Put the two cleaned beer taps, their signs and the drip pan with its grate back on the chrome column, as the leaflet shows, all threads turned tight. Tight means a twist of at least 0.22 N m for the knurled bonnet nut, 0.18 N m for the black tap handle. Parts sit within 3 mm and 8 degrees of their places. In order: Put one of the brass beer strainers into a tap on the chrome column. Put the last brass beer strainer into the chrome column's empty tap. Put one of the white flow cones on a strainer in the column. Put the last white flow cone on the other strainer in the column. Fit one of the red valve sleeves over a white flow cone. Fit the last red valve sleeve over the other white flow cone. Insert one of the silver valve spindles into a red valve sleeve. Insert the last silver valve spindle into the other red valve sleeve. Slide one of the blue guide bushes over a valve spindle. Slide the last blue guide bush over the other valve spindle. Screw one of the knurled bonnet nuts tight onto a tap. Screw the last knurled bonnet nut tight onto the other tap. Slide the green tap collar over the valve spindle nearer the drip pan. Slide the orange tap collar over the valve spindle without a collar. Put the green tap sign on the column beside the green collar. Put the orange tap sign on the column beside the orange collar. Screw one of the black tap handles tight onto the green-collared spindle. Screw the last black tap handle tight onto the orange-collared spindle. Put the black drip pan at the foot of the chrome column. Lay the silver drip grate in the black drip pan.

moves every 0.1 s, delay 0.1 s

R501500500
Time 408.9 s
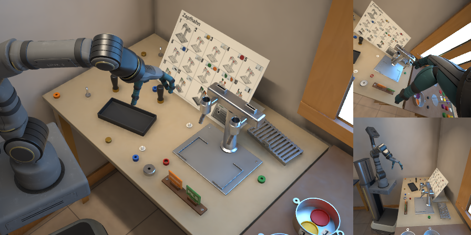C547 R482687445500600500586500551081t513490603i518589604m503590605e387663442

R501497500
R501490500e500491500
R501481500e500482500
R501473500e501474500
R501469500e501473500
R501470500e501473500
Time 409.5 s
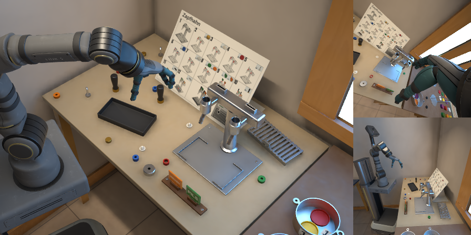C547 R482680445500600500586500551081t513490603i518589604m503590605e388656442

R501473500e500473500
R501480500e498473500
R501488500e498482500
hold
hold
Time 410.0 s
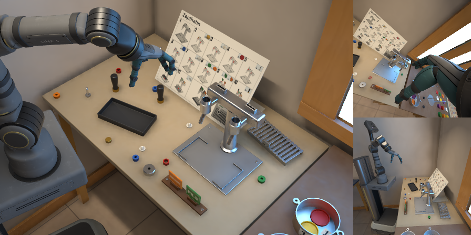C547 R482671445500600500586500551081t513490603i518589604m503590605e387646442

hold
hold
Ri501500500
Rm501500500
Ri502500500m502500500
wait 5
R495513506500495499500t500505501i500492501m500494500
R489526513500490498500t500511501i500486501m500489500
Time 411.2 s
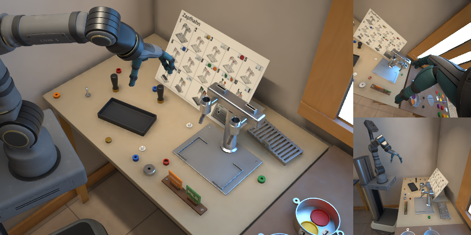C547 R482671445500600500586500551081t513490603i520589604m505590605e387647442

R482542521501485497500t500512501i500486501m500488500
R479549525501482497500t500513500i500489500m500488500
R478555527502479497500t500511500i500489500m500488500
R477556527502478497500t500512500i500489500m500488500
R478557528502478497500t500502500i500501500m500495500
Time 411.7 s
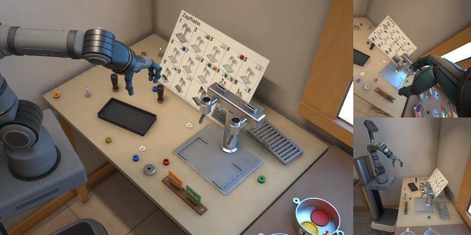C547 R474690455505600502571495571051t513507605i520569606m505572605e378649440

R478557528502478498500t500512499i500496499m500495499
R480557529502478499500t500501500i500497500m500498500
R481556529503477500500t500504500m500495500
R483556530503477500500t501508499i500496500m500495500
R484556531502477501500t502526493i499488497m500487496
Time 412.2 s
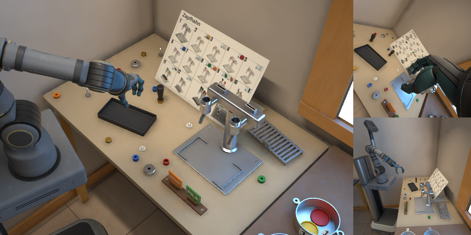C547 R465715468506600507543491590037t513514605i520563606m505564605e380648436

R485557531501477501500t500504500i500497500m500498500
R486557531500477502500t499494501i500503500m500502501
R486557532500477502500m500506502
R485556532499478502500
R482556531498479501500
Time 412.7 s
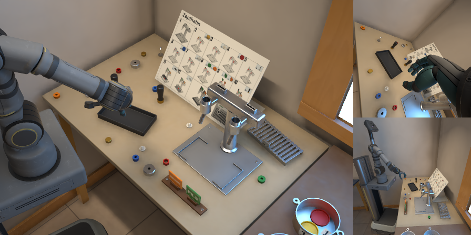C547 R458739481500600509511491599031t513518604i520562605m505562605e401646443

R478555530497480500500
R472553527496481499500
R467552525496482499500
R463551523496483498500
R463550520496485498500
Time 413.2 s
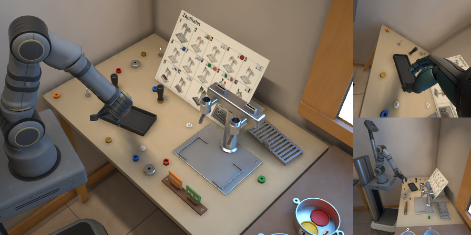C547 R447763493498600504482496598034t512516604i520563605m505562605e418652455

R470543514497489498500
R480535508498493499500
R490521504e517512509
hold
hold
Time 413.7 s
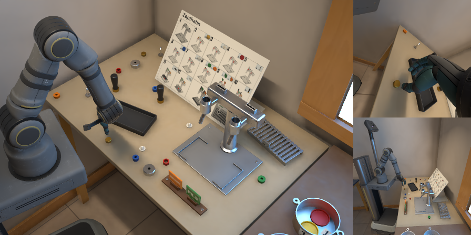C547 R437779499500600500469500595034t512516604i520563605m505562605e427658463

hold
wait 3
R502499500
hold
hold
hold
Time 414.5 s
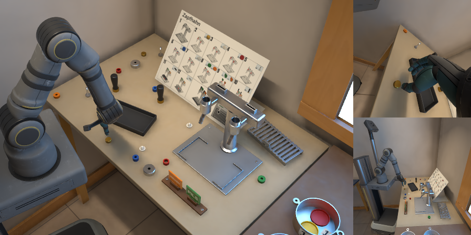C547 R437779499500600500469500595034t512516604i520563605m505562605e427658462

hold
R502500500 B499500500
R504500501 B497500500
R506500503 B494500500
R508499505 B491500500
R511499506 B488500500
R513500507 B487500500
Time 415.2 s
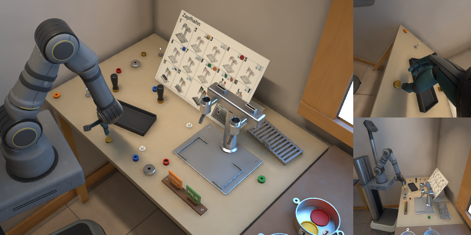C547 R437779499500600500469500595034t512516604i520563605m505562605e425658461

R514500508 B486500500
R515500509 B485500500
R516499510 B483500500
R517499510 B483500500
R517499509 B483500500
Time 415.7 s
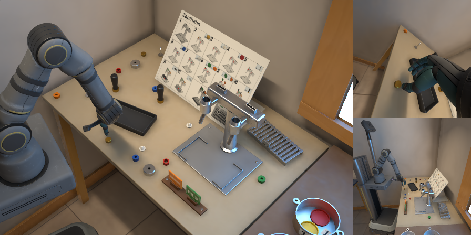C547 R437779498500600500469500595034t512516604i520563605m505562605e420660459

R516500509 B484500500
R515500508 B485500500
R513500508 B487500500
R512500507 B489500500
R510500506 B491500500
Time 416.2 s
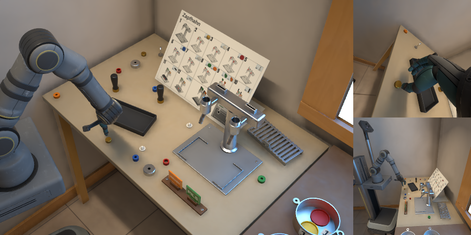C547 R437779498500600500469500595034t512516604i520563605m505562605e416663457

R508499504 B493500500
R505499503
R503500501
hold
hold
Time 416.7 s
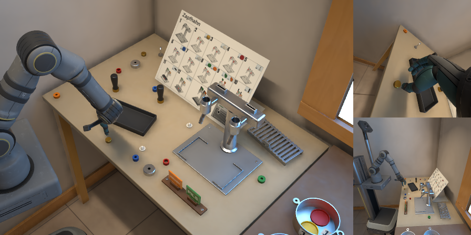C547 R437779499500600500469500595034t512516604i520563605m505562605e415664457

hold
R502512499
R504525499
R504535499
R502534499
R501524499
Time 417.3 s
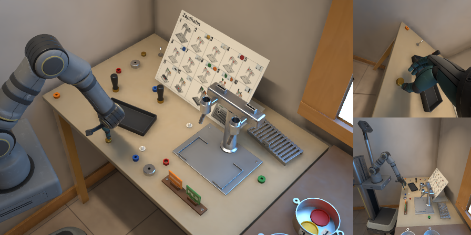C547 R438787499500600500469500595034t512516604i520563605m505562605e421670459

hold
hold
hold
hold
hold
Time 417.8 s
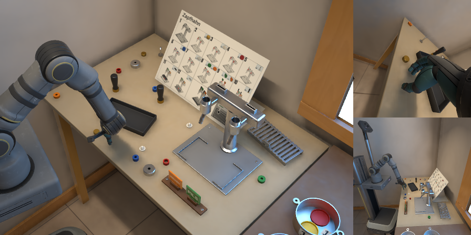C547 R438792498500600500469500595034t512516604i520563605m505562605e423673459

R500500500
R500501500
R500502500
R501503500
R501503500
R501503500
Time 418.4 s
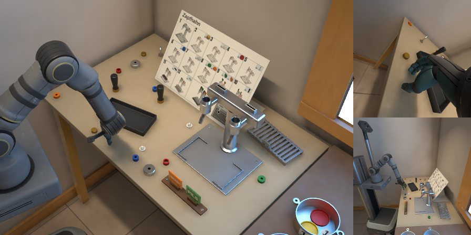C547 R438792498500600500469500595034t512516604i520563605m505562605e424673460

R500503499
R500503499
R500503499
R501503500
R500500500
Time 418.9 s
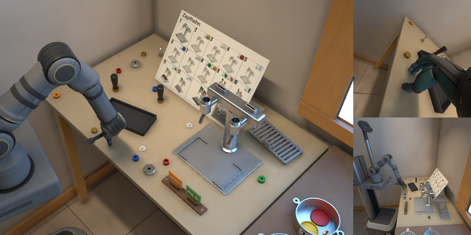C547 R438794498500600500469500595034t512516604i520563605m505562605e424674460

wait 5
Rt501500500
R501498500
R500488500
R498476501499500499500
R489466505495502497500
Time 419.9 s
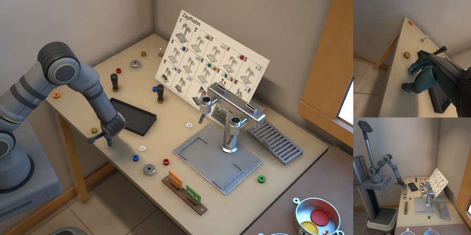C547 R438792499500600500469500595034t513516604i520563605m505562605e422672459

R480463510490505494500
R472468514487509492500
R470476516486511491500
R473483515488513491500
R478488515490514491500
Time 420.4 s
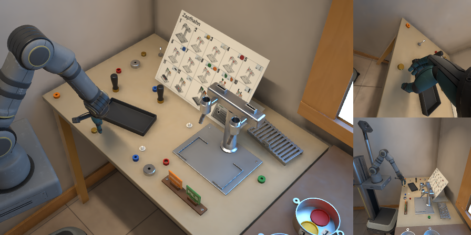C547 R429779503508598484480517596034t513516604i520563605m505562605e405659460

R483491515493515490500
R486495517495516490500
R490499519498518491500
R494503520501519492500e495504511
R498506517503518494500e515507503
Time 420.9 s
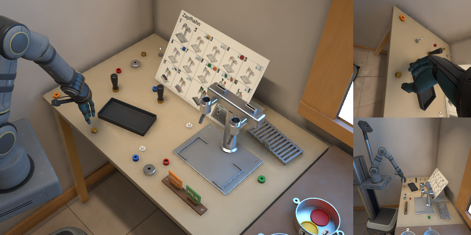C547 R422776510517595472506527596034t513516604i520563605m505562605e394657465

R500506513505515497500
R502505507507513500500
R503504503509512502500
R504504498510512503500
R504504494511512505500
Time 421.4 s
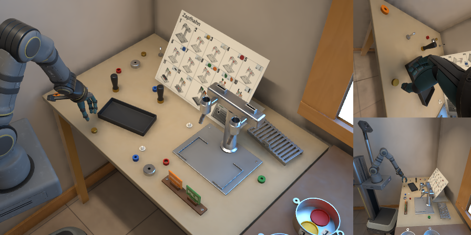C547 R422779514514596477528519594034t513516604i520563605m505562605e406660462

R505505491513512506500
R505506489514512507500
R506509488514511506500
R505513488513509506500
R503520491509506504500
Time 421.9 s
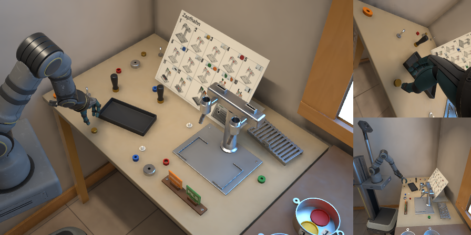C547 R424782511503600494543504590034t513516604i520563605m505562605e421666451

R501523496
R500518498
R500510499
hold
hold
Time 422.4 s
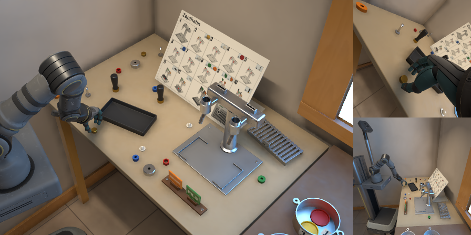C547 R424789509500600500547500588034t513516604i520563605m505562605e428673449

hold
R501507501
R501513502t500503500i500498500m500498500
R501513502t500505500i500496500m500495500
hold
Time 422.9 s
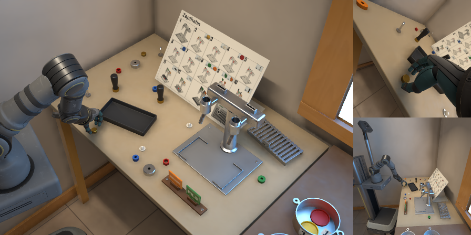C547 R424792510500600500547500588030t513518604i520561605m505561605e430677451

R500502500t499504500i500496500m500495500
Rt499504500i500496500m500495500
Ri500496500m500495500
Rt500504500i500496500m500495500
Rt500504500i500496500m500495500
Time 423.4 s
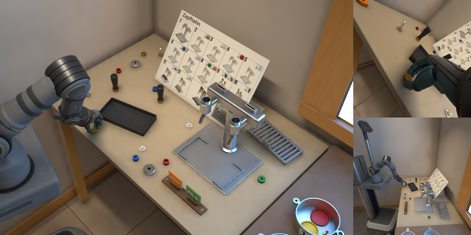C547 R424793510500600500547500588019t512523604i520555605m505554605e430677451

Rt500499500i500496500m500501500
Ri500496501m500501500
Rt500503499i500501500m500498499
Rt501509498i500499499m500495498
Rt501507499i500500499m500496499
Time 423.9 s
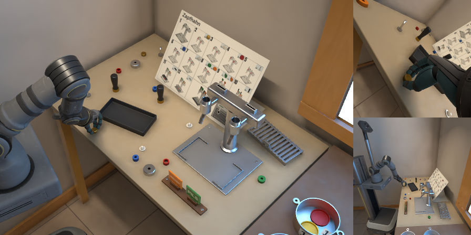C547 R424793510500600500547500588017t513524604i520553605m505553605e430677451

hold
Rt500504499
Rt500505499i500498500m500496499
hold
hold
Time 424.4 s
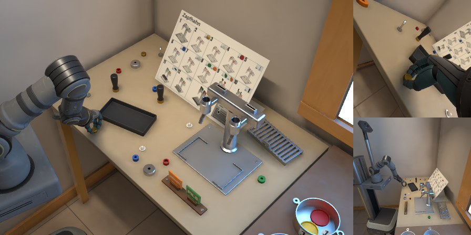C547 R424793510500600500547500588017t513524604i520554605m505553606e430677451

R505487496500501500500i499498499
R511474491500503500500t500506499
R523464480499508501500e479463474
R533463470498512501500e474462468
R541465463498515502500e470464467
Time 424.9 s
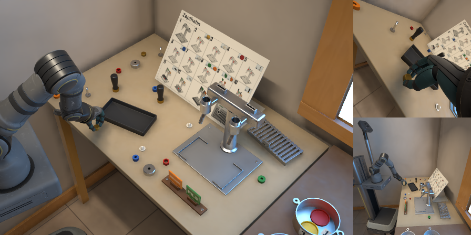C547 R430783505500600499553501585016t513524605i519553605m506553606e424667444

R543467460498516502500t500507498e466467472
R543467458498517502500i500497499m500495498e464470477
R542467457498517502500e463473481
R541466456498517501500e462476486
R539466455498517501500e461480490
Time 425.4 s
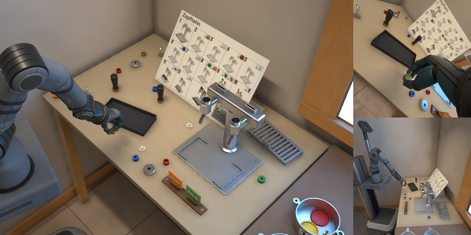C547 R448769487496600497572505569016t513524605i520553605m506552606e409654434

R536464454498517501500
R534464453499517501500
R531463452499517500500
R530464450500517500500
R528463449500516499500
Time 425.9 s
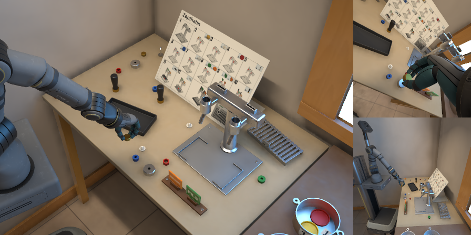C547 R462753466495600497587506549016t513524605i520553605m506552606e394648431

R527464448500516499500
R526463448500515498500
R525464448500515498500
R525464448500514498500
R525464448501514498500
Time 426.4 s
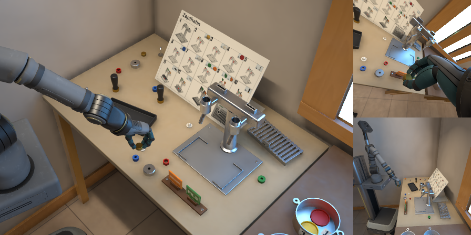C547 R473737444496600499596504528016t513524605i520553605m506552606e385647434

R526464448501514498500
R525464449500514497500
R523468454500512498500
R519473461500510498500
R512483475
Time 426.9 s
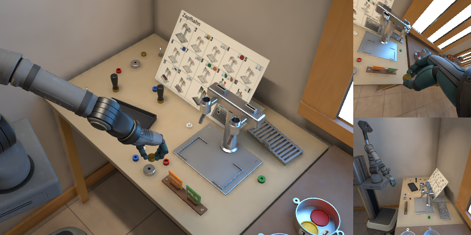C547 R483723423499600500600501509016t513524605i520553605m506552606e386647431

R506491487
hold
R501500500
hold
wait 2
R500501501
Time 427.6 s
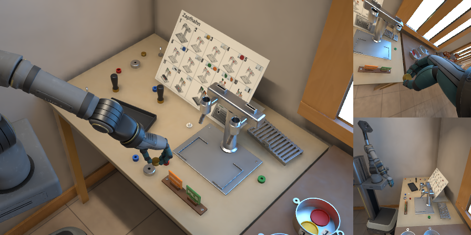C547 R485721420500600500600500507016t513524605i520553605m506552606e387647430

hold
hold
R501500501
R501500501500501500500
hold
hold
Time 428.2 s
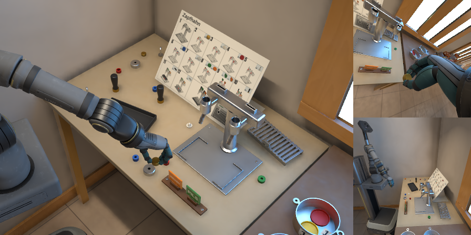C547 R484721420500600500600500506016t513524605i520553605m506552606e387647430

B503501502
B512502507
B526505515
Ri500499500 B540508523
B552510529
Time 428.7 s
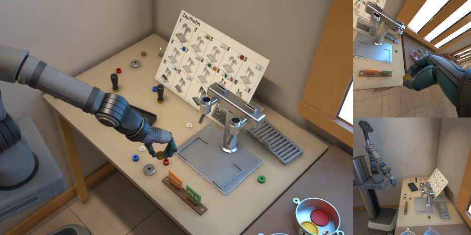C547 R491721430500600500600500510016t513524605i520553605m506552606e393647437

B560512534
B564513537
B565514537
B563513536
B557512533
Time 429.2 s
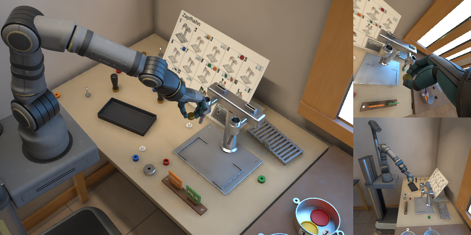C547 R513721469500600500598500522016t513524604i520554605m506552606e414647463

B548510528
B536507521
B523504513
hold
hold
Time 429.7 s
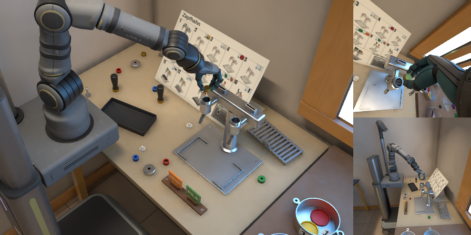C547 R522721490500600500596500528016t513524604i520554605m506552606e424647477

hold
hold
hold
hold
hold
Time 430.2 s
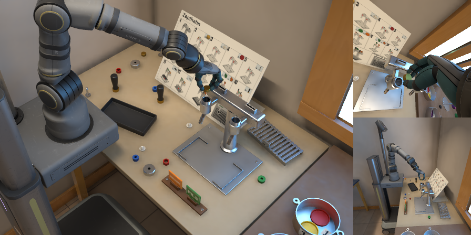C547 R521721489500600500596500528016t513524604i520554605m506552606e424647477

R501507500
R502515500
R502522500
R502522500
R501519500
R501513501
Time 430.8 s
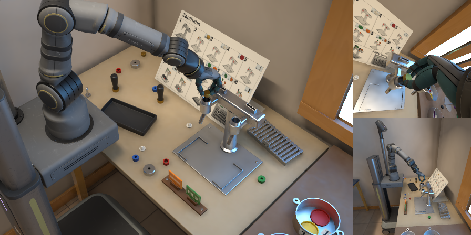C547 R522728489500600500596500528016t513524604i520554605m506552606e427647475

R500508502
hold
R498501501
R498501500
R498501498
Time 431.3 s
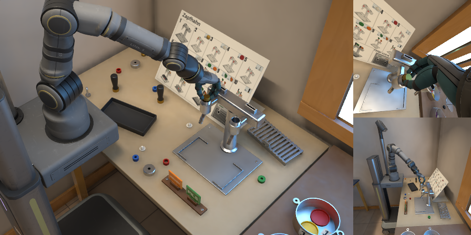C547 R522731489500600500596500528016t513524604i520553605m506552606e428648475

R500500497
R502500497
R504500498
R505500501
R504500503
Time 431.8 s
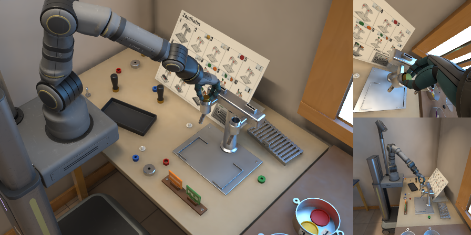C547 R522731488500600500596500528016t513525604i520554605m506553606e428648474

R501500503
R500500501
R499500500
hold
hold
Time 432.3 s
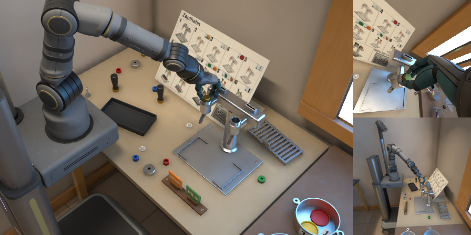C547 R522731489500600500596500528016t513524604i520553605m506552605e428648475

hold
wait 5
Rt499504499m500498499
Rt500499500i500499500m500499500
Ri500501500m500501500
Rt500498500i500502500m500502500
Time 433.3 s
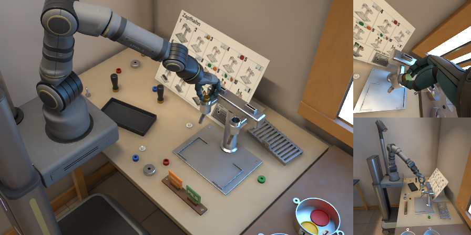C547 R522731489500600500596500528018t513522605i520553605m506553606e428648475

Rt500498500i500503500m500503500
Rt500497500i500504500m500503500
Ri500504500m500505500
hold
hold
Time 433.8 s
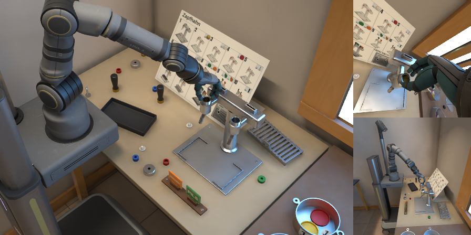C547 R522731489500600500596500528026t513520605i520558605m506558606e428648475

hold
R501493500
R501481500
R500476500
R500482500
hold
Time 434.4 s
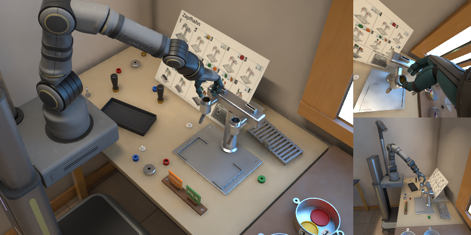C547 R522725489500600500596500528027t513519605i520559605m506559606e425647476

hold
hold
hold
R495498513500497501500t500497500i500504500m499503500
R489498526499494501500
R482503543499490502500t500497500
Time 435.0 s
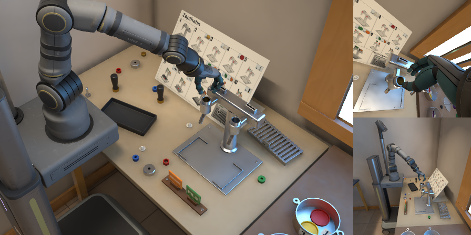C547 R521724491500600500596500530030t513518605i520560605m505560606e424647477

R478512552498488502500
R476519557499487502500
R475522559499486502500
R475523559499487502500
R475523559499487502500
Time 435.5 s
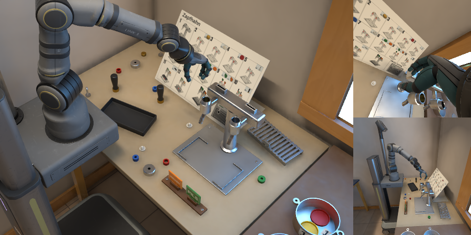C547 R511730513497600497589504546034t513516605i520563605m505562606e424647479

R474523558499487502500
R474522558499488502500
R473520559500488502500
R473520559500489502500
R472519558501490501500
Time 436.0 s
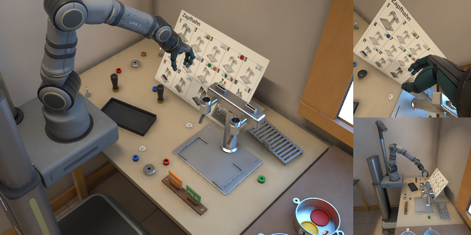C547 R500739538495600495578507562034t513516605i520563605m505562606e432649482

R471519558501491501500
R470520557501491501500
R469520557501492500500
R469522556501492500500
R469523555502493499500e506515537
